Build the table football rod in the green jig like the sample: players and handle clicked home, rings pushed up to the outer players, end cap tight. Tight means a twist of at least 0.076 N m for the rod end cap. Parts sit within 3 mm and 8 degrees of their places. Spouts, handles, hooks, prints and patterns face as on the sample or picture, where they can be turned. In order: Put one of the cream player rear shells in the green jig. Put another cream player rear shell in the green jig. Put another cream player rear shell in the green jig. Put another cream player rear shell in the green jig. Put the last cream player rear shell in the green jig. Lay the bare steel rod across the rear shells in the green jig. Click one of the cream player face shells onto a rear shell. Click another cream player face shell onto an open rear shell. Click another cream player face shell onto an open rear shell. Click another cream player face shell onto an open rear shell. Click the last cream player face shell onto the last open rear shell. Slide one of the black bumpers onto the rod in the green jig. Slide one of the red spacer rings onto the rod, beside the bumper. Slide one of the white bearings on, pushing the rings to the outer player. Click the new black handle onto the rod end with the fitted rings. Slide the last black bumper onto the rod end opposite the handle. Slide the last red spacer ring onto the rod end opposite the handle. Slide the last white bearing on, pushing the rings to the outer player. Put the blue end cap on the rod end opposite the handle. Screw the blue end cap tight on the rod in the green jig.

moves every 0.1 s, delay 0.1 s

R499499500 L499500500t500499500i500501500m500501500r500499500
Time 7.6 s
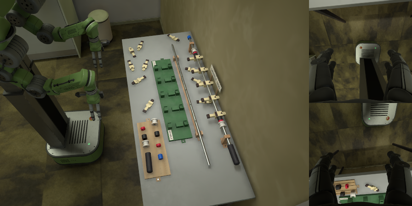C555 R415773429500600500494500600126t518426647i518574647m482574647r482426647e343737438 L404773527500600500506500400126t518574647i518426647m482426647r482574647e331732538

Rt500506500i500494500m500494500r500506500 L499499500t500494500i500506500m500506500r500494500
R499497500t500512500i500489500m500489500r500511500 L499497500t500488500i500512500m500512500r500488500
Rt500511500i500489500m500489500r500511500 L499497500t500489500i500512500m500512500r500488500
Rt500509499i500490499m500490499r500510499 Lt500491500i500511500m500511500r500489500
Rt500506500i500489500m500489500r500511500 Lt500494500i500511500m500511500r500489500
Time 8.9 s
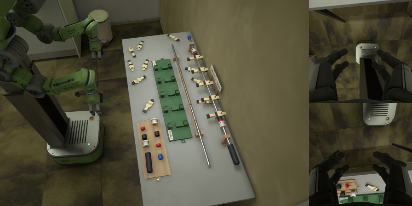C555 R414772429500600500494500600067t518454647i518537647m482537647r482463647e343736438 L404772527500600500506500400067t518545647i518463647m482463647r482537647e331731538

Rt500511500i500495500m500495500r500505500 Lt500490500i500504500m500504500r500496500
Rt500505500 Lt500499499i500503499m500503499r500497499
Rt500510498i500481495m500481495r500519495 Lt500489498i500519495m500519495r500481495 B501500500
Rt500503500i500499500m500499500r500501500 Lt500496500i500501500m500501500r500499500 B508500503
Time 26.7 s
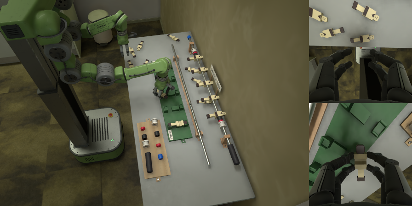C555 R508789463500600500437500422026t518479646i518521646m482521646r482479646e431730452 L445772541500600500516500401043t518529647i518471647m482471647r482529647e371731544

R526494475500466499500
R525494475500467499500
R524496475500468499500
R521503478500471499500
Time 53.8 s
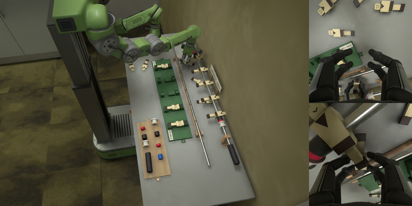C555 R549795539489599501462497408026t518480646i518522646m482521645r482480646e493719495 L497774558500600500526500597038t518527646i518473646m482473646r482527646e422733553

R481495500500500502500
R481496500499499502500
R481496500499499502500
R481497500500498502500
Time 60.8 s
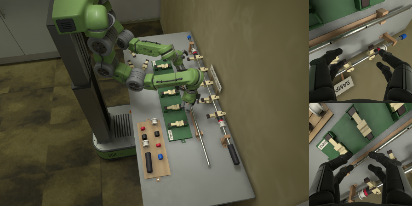C555 R543775430500600501551500586039t518473647i518527646m482527646r482473646e472736447 L546778517552574544499450586088t518552647i518448647m482448647r482552647e451742533

L533518471507500486500
R498498501500501499500 L519516484504500491500
L507509495
L500505501
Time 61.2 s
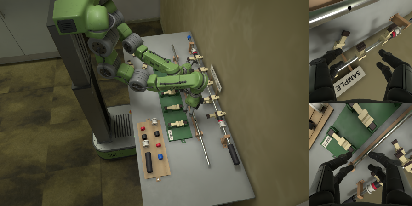C555 R546774424500600501558500581039t518473647i518527646m482527646r482473646e475733445 L562783504563556553486441579088t518552647i518448647m482448647r482552647e462737519

hold
hold
R500499500
hold
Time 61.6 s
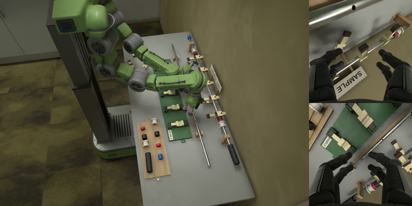C555 R546774425500600501559499581039t518473647i518527646m482527646r482473646e474733445 L562785504564556553486441580088t518552647i518448647m482448647r482552647e462737519

hold
hold
hold
hold
R498499503 L498499502
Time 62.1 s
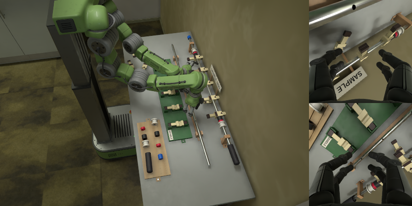C555 R546774425500600501559499581039t518473647i518527646m482527646r482473646e475733445 L562785504564556552486441580088t518552647i518448647m482448647r482552647e462737519

hold
hold
L500499502
L505502505
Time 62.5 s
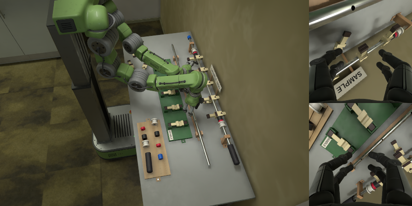C555 R546774425500600501558500581039t518473647i518527646m482527646r482473646e474733445 L562785504564556552486441580088t518552647i518448647m482448647r482552647e462737520

L511506509500500499500
L515509511
L515510511
L510511507500500500500
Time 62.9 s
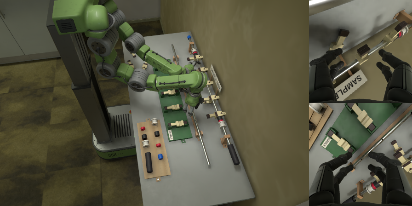C555 R546774425500600501558499581039t518473647i518527646m482527646r482473646e474733445 L567788508564555553485441579088t518552647i518448647m482448647r482552647e465736520

L504510504
L500506502
L497502503
L493502507
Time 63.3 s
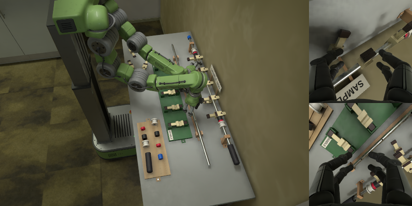C555 R546774425500600501559499581039t518473647i518527646m482527646r482473646e474733445 L570791509565555553485441580086t518552647i518450646m482448647r482552647e469734519

L490501511i500497500
L487501513i500496500
L486501514
L486501513i500495500
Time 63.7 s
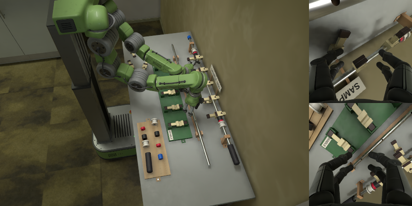C555 R546774425500600501558499581039t518473647i518527646m482527646r482473646e474733445 L566791513565556552485442580086t518552647i518450647m482448647r482552647e464738522

L486501513i500495500
L486502513i500495500
L486502513i500495500
L490502510i500494500
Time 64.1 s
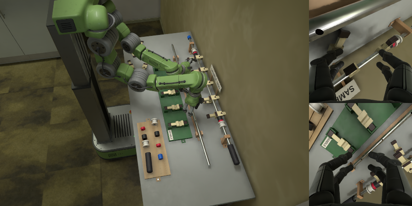C555 R546774425500600501559499581039t518473647i518527646m482527646r482473646e474733445 L561791517565556552485442580086t518552647i518450647m482448647r482552647e458743527

L494501505
L493496499
L491491493i500494500
L488488487
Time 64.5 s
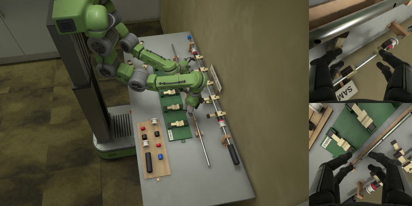C555 R546774425500600501558500581039t518473647i518527646m482527646r482473646e474733445 L558790518564556553486441580090t518552647i518446647m482448647r482552647e456744529

L486489484i500502500
L486489484i500504500
L487488486
L492490492
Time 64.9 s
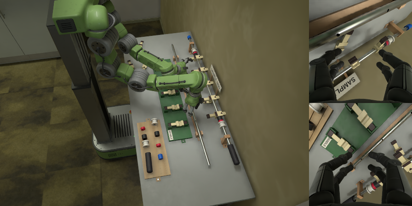C555 R546774425500600501559499581039t518473647i518527646m482527646r482473646e474733445 L553786511564555553486441580090t518552647i518446647m482448647r482552647e453744527

L497493498
L499497501
L499498501
hold
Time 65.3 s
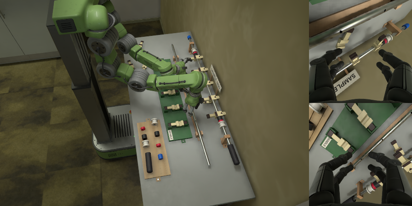C555 R546774425500600501558500581039t518473647i518527646m482527646r482473646e474733445 L552783510564555553486441580089t518552647i518447647m482448647r482552647e453743526

hold
hold
L499500502499501503500t500495500i500505500m500506500r500495500
L499501502498502505500t500490500i500511500m500511500r500489500
L499502503496503508500t500489500i500511500m500512500r500488500
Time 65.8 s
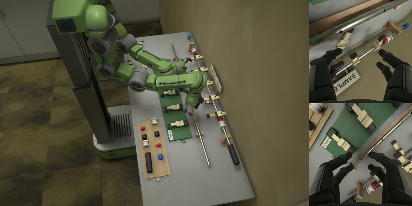C555 R546774425500600501559499581039t518473647i518527646m482527646r482473646e474733445 L552783510564557552487441580087t518551647i518448647m482449647r482551647e453743527

L499502503495505510500t500492500i500511500m500512500r500488500e503495505
L500502504495506512500t500495500i500512500m500512500r500488500
L500503504494506513500t500497500i500512500m500512500r500488500
L499504504493507514500t500492500i500512500m500512500r500488500
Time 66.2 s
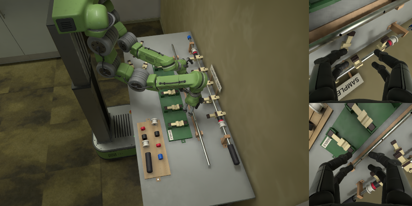C555 R546774425500600501559499581039t518473647i518527646m482527646r482473646e474733445 L552785510558568545500445584062t518539647i518462647m482464647r482537647e454742529

L500503504493508513500t500488500i500512500m500512500r500488500
L500504504493508513500t500488500i500511500m500505500r500494500
L500504504492508513500t500488500i500506500m500499500r500494500
L500504505492508513500t500495500i500505500
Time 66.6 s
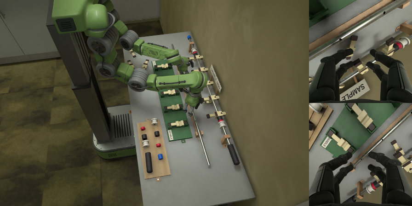C555 R546774425500600501559499581039t518473647i518527646m482527646r482473646e474733445 L552787511547582531520456587037t518528647i518476647m482475647r482523647e456740532

L500504505492508512500t500495500
L500504504492509512500t500494498i500512497m500513497r500489497
L500504504491509512500t500485495i500523491m500526492r500478491
L500504504491509511500t500499500i500498500m500504500r500501500
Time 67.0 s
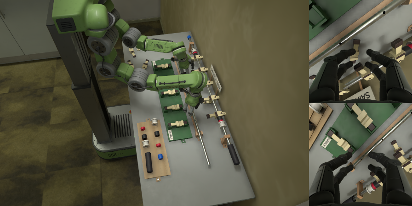C555 R546774425500600501558499581039t518473647i518527646m482527646r482473646e474733445 L552790512534593516538471588022t518520646i518482647m482475646r482519646e461738535

L500504504491509510500t500504502m500497502
L500504504491509510500m500493504r500511504
L500504504491508509500m500497502r500506502
L500503504492507507500m500499500r500502500
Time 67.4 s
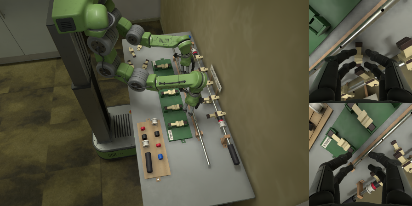C555 R546774425500600501559499581039t518473647i518527646m482527646r482473646e474733445 L552792513520598500552490585021t518519646i518482646m482481646r482518646e466735538

L499502503493506506500
R498498501 L498501502495504504500
L499501502497502502500r500499500
hold
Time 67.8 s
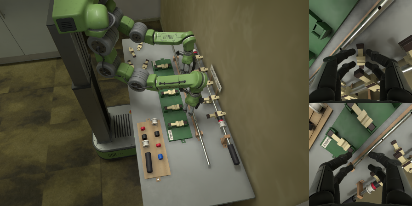C555 R546774425500600501558499581039t518473647i518527646m482527646r482473646e474733445 L552793514511599488560503580024t518520647i518480646m482480647r482520646e470733540

L499499501
hold
hold
hold
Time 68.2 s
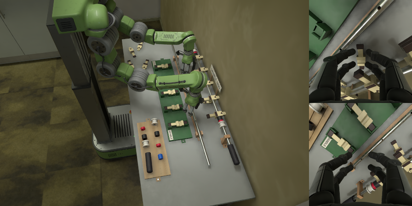C555 R546774425500600501559499581039t518473647i518527646m482527646r482473646e474733445 L552793514510599487560504580024t518520647i518480646m482480646r482519646e471733541

L502507496500498493500
L505514491499496487500
L507516490497494486500
L510514491495494488500
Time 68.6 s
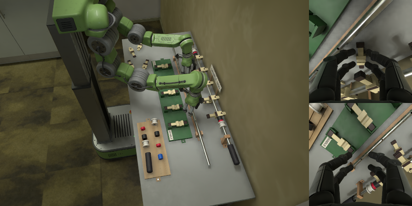C555 R546774425500600501558500581039t518473647i518527646m482527646r482473646e474733445 L554797511521597487557498582024t518520647i518480646m482480646r482519646e467737540

L509512495495495493500
L506509499496497498500
L503504501497499500500
hold
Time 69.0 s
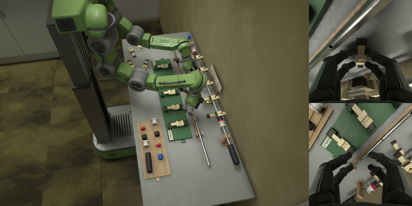C555 R546774425500600501559499581039t518473647i518527646m482527646r482473646e474733445 L558802509530594483552499585024t518520647i518480646m482480646r482519646e465740541

hold
hold
hold
hold
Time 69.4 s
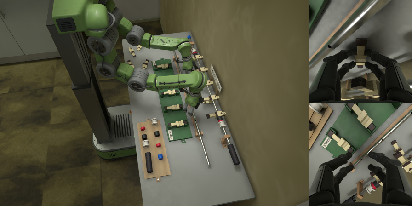C555 R546774425500600501558499581039t518473647i518527646m482527646r482473646e474733445 L558802509529594482552500585024t518520647i518480646m482480646r482519646e465740541

L499501500
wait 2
Lt500497500i500502500m500502500r500497500
Lt500495500i500504500m500505500r500495500
Lt500495500
Lt500495500i500504500m500505500r500495500
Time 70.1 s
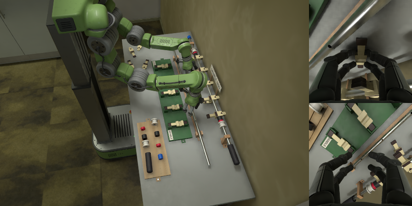C555 R546774425500600501559499581039t518473647i518527646m482527646r482473646e474733445 L558802509530594482552500585018t518516647i518483646m482483647r482516647e465740541

Lt500495500i500504500m500505500r500495500
Lt500497500i500501500m500505500r500495500
Lt500500499i500499500m500505500r500495500
Lm500505500r500495500
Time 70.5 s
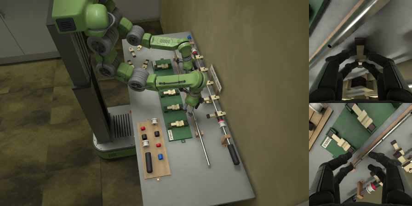C555 R546774425500600501558499581039t518473647i518527646m482527646r482473646e474733445 L558802509530594482552499585014t518514647i518484647m482488647r482511647e465740541

Lm500505500r500495500
Lm500505500r500495500
Lt500494498i500508497m500508496r500492496
Lt500481491i500527487m500526484r500474484
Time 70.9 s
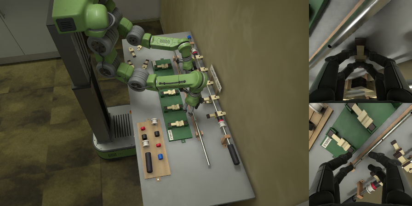C555 R546774425500600501559499581039t518473647i518527646m482527646r482473646e474733445 L558802509529594482552500585015t518515646i518484646m482493647r482507647e465740541

Lt500470483i500541474m500539469r500461469
Lt500470482i500541473m500539469r500461468
Lt500476487i500533481m500532478r500468477
Lt500483492i500525488m500524486r500476486
Lt500486494i500520491m500519489r500481489
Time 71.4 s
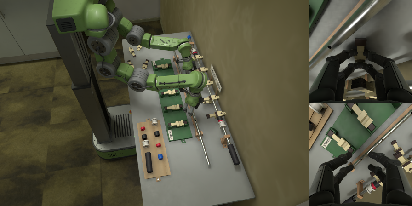C555 R546774425500600501559499581039t518473647i518527646m482527646r482473646e474733445 L558802509529594482552500585011t518513646i518486645m482495645r482505645e465740541

hold
Lt500484492i500523489m500522487r500478487
L499500501501501500500t501479489i500530484m500529482r500471481
L497498503506505497500i500529485m500528483r500472482
L495495506511510494500t500483492i500524488m500523486r500477486
L491489512516513492500t500486494i500520491m500520489r500480489
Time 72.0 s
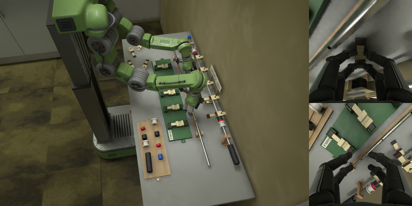C555 R546774425500600501559500581039t518473647i518527646m482527646r482473646e474733445 L558802510530594485555496584011t519513646i518486645m482495645r482505645e465740540

L486482518518513492500
L478473526512504495500t500484492i500523489m500522487r500478487
L474461531505495498500t500480490i500527486m500526484r500473483
L481449523502494500500t500477487i500532482m500531479r500469479
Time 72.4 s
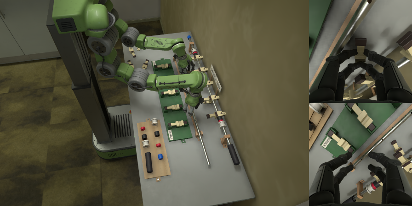C555 R546774425500600501559499581039t518473647i518527646m482527646r482473646e474733445 L552795517538593500565474572011t519513646i518486645m482495645r482505645e455743542

L489443509500495501500t500474485i500536478m500534475r500466475
L484453493496489501500t500471482i500539474m500537471r500462470
L471472482493480501500t500469480i500543470m500540467r500459466
L461498475491473501500
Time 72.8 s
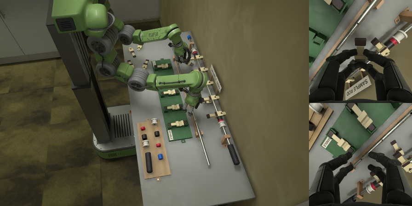C555 R546774425500600501559500581039t518473647i518527646m482527646r482473646e474733445 L545774522538592503556474578010t519512645i518486645m482495645r482504645e451740543

L455518472489470501500t500470481
L452529472488468501500
L453531473489469500500
L459528475490473500500
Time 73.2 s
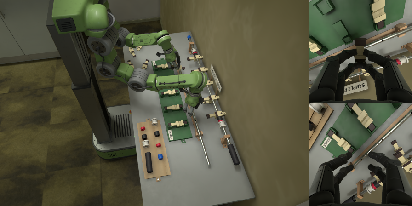C555 R546774425500600501559499581039t518473647i518527646m482527646r482473646e474733445 L527779510536593505519488597010t519512645i518486645m482495645r482504645e440745542

L466523480492477500500
L479515488494485501500
L490507494497493501500
Lt500472483i500540473m500538471r500462470
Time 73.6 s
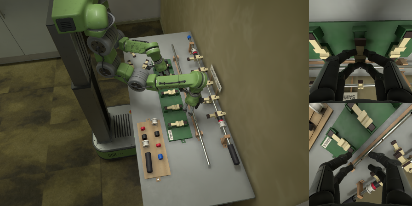C555 R546774425500600501559500581039t518473647i518527646m482527646r482473646e474733445 L514789502534594506486498599010t519512645i518486645m482495645r482504645e433749544

L498500500t500478488i500534481m500531479r500469478
L498499501499500500500t500484492i500526487m500524486r500476485
Lt500487494i500521490m500519489r500481489
Lr500480489
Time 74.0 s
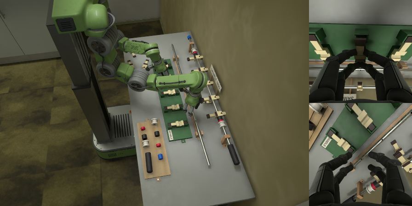C555 R546774425500600501559500581039t518473647i518527646m482527646r482473646e474733445 L513790501534594506484500599010t519512645i518486645m482495645r482504645e433749544

hold
hold
hold
L500503502500500498500
L501507503501500497500
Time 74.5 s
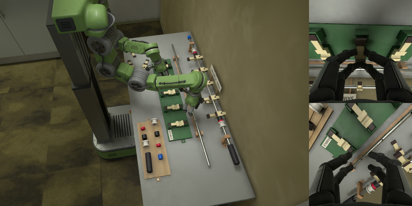C555 R546774425500600501559499581039t518473647i518527646m482527646r482473646e474733445 L513790501534594506484500599011t519513645i518486645m482495645r482505645e433749544

L500509502
L499508501500500499500
L499506501
L499505501
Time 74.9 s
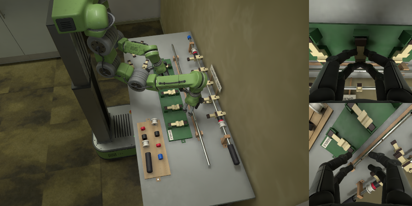C555 R546774425500600501559499581039t518473647i518527646m482527646r482473646e474733445 L513793502536593506484499599011t519513645i518486645m482495645r482505645e431750545

hold
hold
hold
hold
Lt500489495i501516493m500515492r500485492
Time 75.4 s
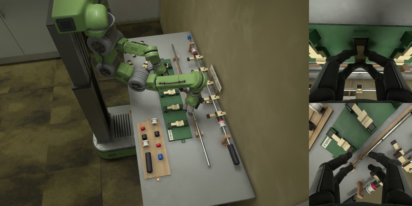C555 R546774425500600501559499581039t518473647i518527646m482527646r482473646e474733445 L513794502536593506484500599011t519513646i518486645m482495645r482505645e431750545

L499498501t500496499i500506498m500505498r500495498
Lt500501500i500499500m500499500r500501500
L498498501t500501500i500499500m500499500r500501500
L498498501t500502500i500498500m500499500r500501500
Lt500502500i500498500m500498500r500502500
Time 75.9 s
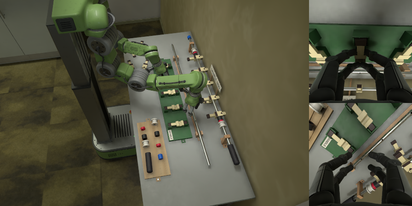C555 R546774425500600501559499581039t518473647i518527646m482527646r482473646e474733445 L513794502536593506484500599015t519515646i518484646m482493646r482507646e431750545

Lt500505500i500495500m500494500r500506500
Lm500490500r500511500
Lt500502501i500498501m500491501
R499500501500501500500t500504500i500497500m500497500r500503500 L500497501500501500500t500501501i500499501m500492501r500508501
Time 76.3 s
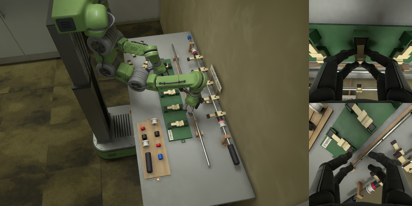C555 R546774425500600501559499581039t518473647i518527646m482527646r482473646e474733445 L513794502536593506484500599023t519519646i518481646m482488646r482512646e431750545

R501505504500508499500t500505500i500495500m500496500r500505500 L502487502501504501500t500502501i500498501m500494501r500506501
R504511508500516498500 L505479504503509502500t500502500
R506517511501523497500t500504499i500494499m500494499r500506499 L511484509506519504500i500499500r500503500e511489495
R507520512501529496500t500512496i500484495m500483495r500517495 L517494514509528507500
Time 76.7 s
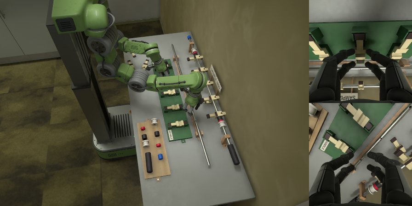C555 R547776427501600501567499574030t518477647i518523646m482524646r482477646e474735445 L514789502535593506491498600027t519521647i518479647m482479647r482520647e433749544

R508522513502531496500t500503499i500497499m500497499r500503499 L519500515510532508500
R508522514502531496500t500497501i500503501m500504501r500496501 L520501515510534507500
R507519512502528496500i500508503 L519501515509534507500
R505515510502523497500m500505502 L519501516508534507500
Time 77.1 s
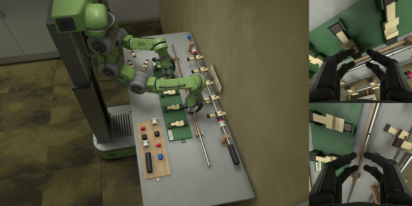C555 R551786432506600501592494539019t518482645i518517645m482517645r482484645e473742447 L522788508527596504535486592028t519522647i518478647m482479647r482522646e439745542

R502509506502514498500 L519502515507534507500
R501504503501507499500 L519502515506535507500
L519502515505535507500
R499499501 L519501515505534506500
